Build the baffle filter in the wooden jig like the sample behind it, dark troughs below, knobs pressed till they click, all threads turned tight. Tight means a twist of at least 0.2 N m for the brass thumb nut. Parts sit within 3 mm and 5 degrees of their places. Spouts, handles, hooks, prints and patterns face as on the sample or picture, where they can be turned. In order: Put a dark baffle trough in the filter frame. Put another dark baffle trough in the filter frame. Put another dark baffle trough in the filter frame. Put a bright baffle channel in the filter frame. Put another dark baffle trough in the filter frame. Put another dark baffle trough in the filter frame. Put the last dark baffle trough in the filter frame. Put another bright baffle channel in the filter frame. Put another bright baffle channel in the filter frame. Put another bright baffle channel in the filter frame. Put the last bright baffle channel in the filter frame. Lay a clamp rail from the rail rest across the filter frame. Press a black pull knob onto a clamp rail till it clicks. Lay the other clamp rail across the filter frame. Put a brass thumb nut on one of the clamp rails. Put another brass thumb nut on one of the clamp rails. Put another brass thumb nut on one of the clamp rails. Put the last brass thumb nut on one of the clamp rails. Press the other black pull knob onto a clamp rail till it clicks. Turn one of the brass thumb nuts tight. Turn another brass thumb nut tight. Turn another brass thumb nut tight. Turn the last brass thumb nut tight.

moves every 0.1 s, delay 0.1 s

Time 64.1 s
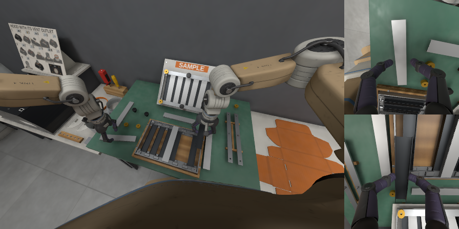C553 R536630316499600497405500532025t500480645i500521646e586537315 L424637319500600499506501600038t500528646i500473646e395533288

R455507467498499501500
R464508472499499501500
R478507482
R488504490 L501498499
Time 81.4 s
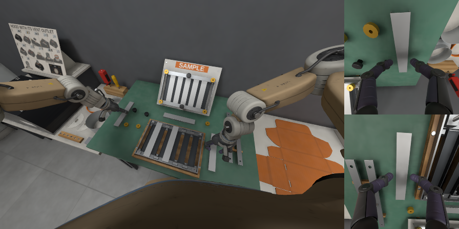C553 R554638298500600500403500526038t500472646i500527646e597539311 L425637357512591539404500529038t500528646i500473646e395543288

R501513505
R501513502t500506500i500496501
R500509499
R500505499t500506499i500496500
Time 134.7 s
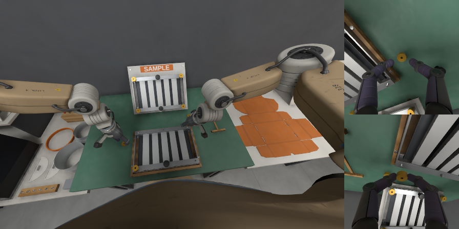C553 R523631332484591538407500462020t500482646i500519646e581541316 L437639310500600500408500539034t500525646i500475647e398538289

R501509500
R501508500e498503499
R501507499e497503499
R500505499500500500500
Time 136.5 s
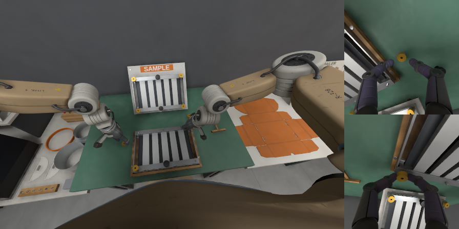C553 R524637332484592537408500461019t500483645i500519646e581544315 L437639310500600500408500539034t500525646i500475647e398538289

R501498499t500496500i500505500 L501512500
R500494499t500494500i500505500 L500514499
R500489499 L500513499t500496500i500505500
R500485500499500499500i500502500 L500509498
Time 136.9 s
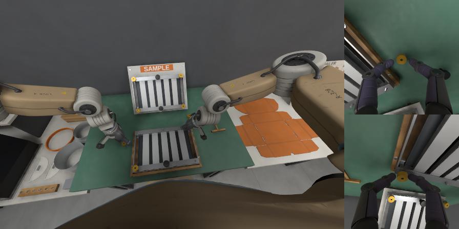C553 R524636332484592537408500461029t500478646i500523646e581544315 L437643310500600500408500539034t500525646i500475647e399541290

R501484503498501499500 L501504499t500496500i500505500
R502485509495500498500 L501501499t500496500i500505500
R503490516492500496500 Lt500496500i500505500
R504495523490500495500 L500498499t500496500i500501500
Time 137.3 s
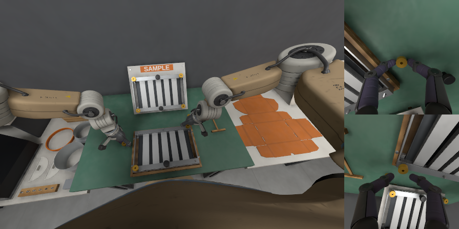C553 R524631334486593533408500462034t500475646i500525646e581540316 L437647310500600500408500539024t500521646i500480647e399544290

R505501527489500495500 L500496499t500492497i500514495
R506505529489500496500 L502490500t500482492i500528486
R506507529489500496500 L505484502t500475487i500539478
R506509526490500496500 L514474509i500537479
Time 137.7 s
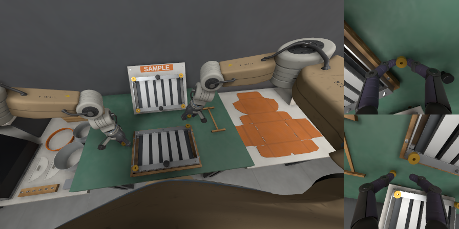C553 R526631344492598519408500462034t500475646i500525646e577538316 L437645310500600500408500539019t500518646i500482646e399543290

R506510523491500496500 L523467516t500475488i500537479
R505510519492501496500 L533466522
R504509514494501497500 L535473523
R502507508496500498500 L530483520500499501500e536490512
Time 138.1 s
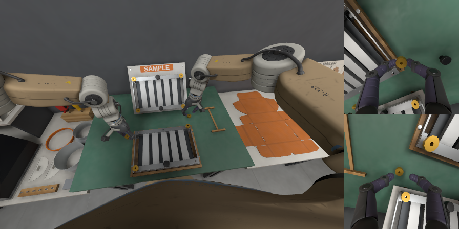C553 R528636354498600504408499462034t500475646i500525646e564541316 L446634317500600500408500539018t500517645i500482646e406536293

R501504504 L522491514
R501501500500500499500 L511497506
L504499501
hold
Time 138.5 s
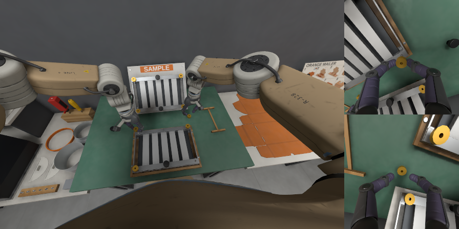C553 R528639356499600500408499462034t500475646i500525646e555545314 L455630323499600500407499538018t500517645i500482646e417534296

hold
R501498498
hold
hold
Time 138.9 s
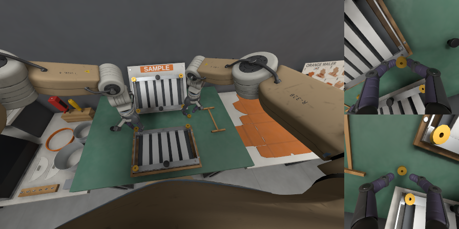C553 R529639357500600500408500462034t500475646i500525646e555545314 L455630323500600500407500538018t500517645i500482646e417534296

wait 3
R502498496
hold
R501498496
R501498497
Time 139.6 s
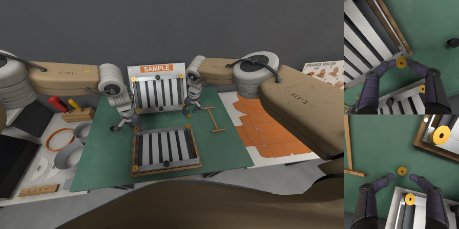C553 R529639356500600500408500462034t500475646i500525646e555545314 L455630323500600500407500538018t500517645i500482646e417534296

hold
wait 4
L500500499
L500502499
L499505499
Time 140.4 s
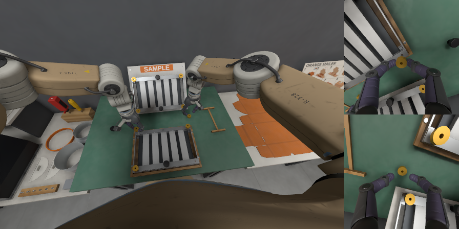C553 R529639356500600500408500462034t500475646i500525646e555545314 L455630323500600500407500538018t500517645i500482646e417534296

L499508499
L499509499
L499508499
L500507499
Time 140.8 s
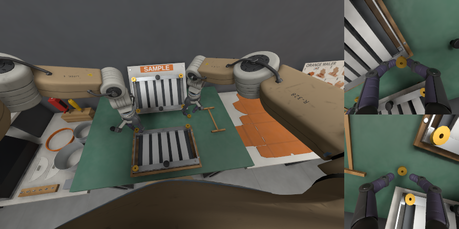C553 R529639356500600500408500462034t500475646i500525646e555545314 L455634323500600500407500538018t500517645i500482646e417536296

L500505499501500499500
L500503499
L500502498
L500502498
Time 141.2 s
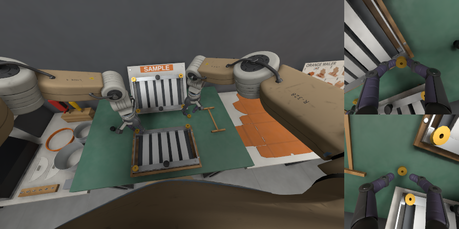C553 R529639356500600500408500462034t500475646i500525646e555545314 L455636324500600501407500538018t500517645i500482646e417538296

hold
hold
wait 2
R501500497 Lt500487495i500520492
R500502497 Lt500501500i500501500
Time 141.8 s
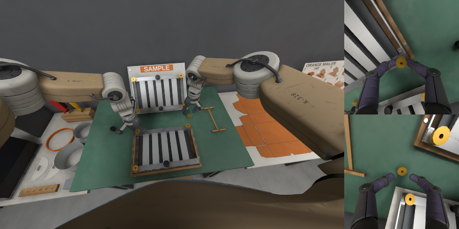C553 R529639356500600500408500462034t500475646i500525646e555545314 L455637323501600500407500538018t500517645i500482646e417539296

R500507497 Lt500502500i500498500
R500512496 L500497499t500504500i500496500
R501514496 L500493499t500505500i500495500
R501512497t500504500i500496500 L499489499t500505500i500495500
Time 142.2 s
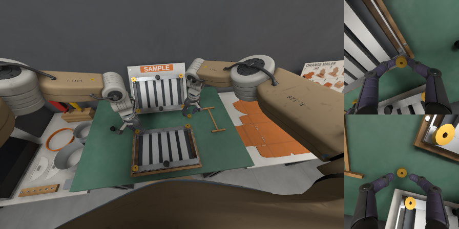C553 R529642356500600500408500462034t500475646i500525646e554548313 L455637324500600501407500538024t500520645i500479647e417539296

R501508497 L498485498i500497500
R500504497t500504500i500496500 L494483499501499500500
Rt500504500i500496500 L484485501502497499500t500501501
R501499497t500504500i500496500 L473489504503495499500t500502501i500498500
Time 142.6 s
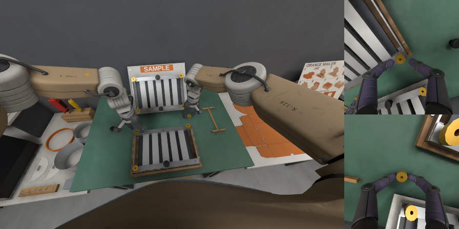C553 R528647356500600500408500462026t500479646i500522646e552551312 L454632324500600501407500537033t500525645i500475647e415535296

R501497497t500504500i500496500 L466494506504494499500
R501495497t500504499i500493498 L463499506504494499500t500501500
R502490495500499500500t500514494i500479491 L463502506504493499500
R502484491500498500500t500523489i500466482 L464503506504493499500e475501489
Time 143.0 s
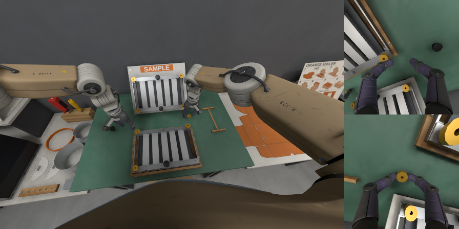C553 R528646356500600500408500462022t500481646i500520647e552551312 L441630327502600506405500530036t500527646i500474647e403534292

R503475481500492500500t500525487i500464480 L464504506504493499500e477501488
R503468469500486500500 L466504505504494499500
R503466457500480500500i500464481e537470507 L469505505504494500500
R503470449499477500500e531474502 L473507504504495500500
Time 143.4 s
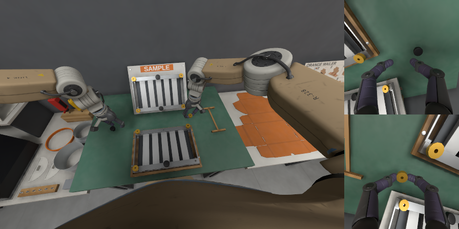C553 R529637350500600501412500452019t500483645i500518645e564542315 L426631330503599512402500521037t500527646i500473647e393534286

R503479443499475500500e525481501 L478509503504496500500
R502488441499475500500e517488500 L484508502503497500500
R501494439499475500500 L492505501
R501496437498475499500 L497502500501499500500
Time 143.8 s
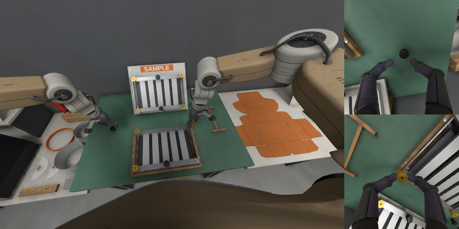C553 R529629329500600502433501426018t500483645i500518646e576533316 L416635332502599517401500515037t500527646i500473647e388536283

R501498440498476499500
R500499440499476500500
R500500445499478500500
R500501449499480500500
